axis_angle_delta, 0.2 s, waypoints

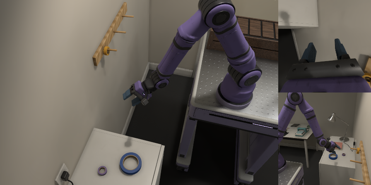R 480 -591 1057, 38 -69 -61, 15 -61 78, 56. Camera 1195 -326 2064, -60 -18 -78, -27 96 -1

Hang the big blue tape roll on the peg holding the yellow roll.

position: 8.1 4.4 -6.0; rotation: 0.73 -0.42 -0.55 26.5; gripper: 4.9
